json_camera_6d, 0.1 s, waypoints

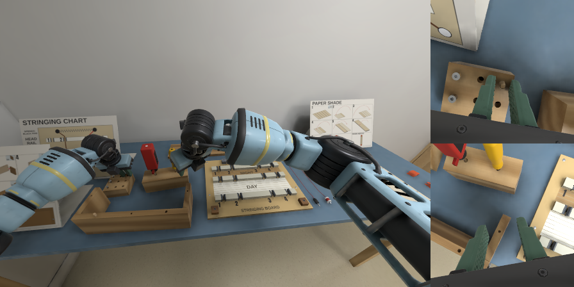R -94 85 487, -27 56 78, 76 -38 53, 40. L -403 137 651, -4 62 78, 99 -8 12, 20. Base. Camera 546, 0 -82 -57
{"right": {"position": [-0.094, 0.085, 0.487], "rotation": [-0.594, -0.739, 0.318, 0.756, -0.378, 0.534], "gripper": 0.040}, "left": {"position": [-0.403, 0.137, 0.651], "rotation": [-0.136, -0.781, 0.609, 0.990, -0.080, 0.118], "gripper": 0.020}, "base": [0.000, 0.000, 0.000]}

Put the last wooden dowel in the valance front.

{"right": {"position": [-0.093, 0.086, 0.488], "rotation": [-0.594, -0.739, 0.318, 0.756, -0.378, 0.534], "gripper": 0.040}, "left": {"position": [-0.403, 0.137, 0.651], "rotation": [-0.136, -0.781, 0.610, 0.990, -0.080, 0.118], "gripper": 0.000}, "base": [0.001, 0.000, 0.000]}
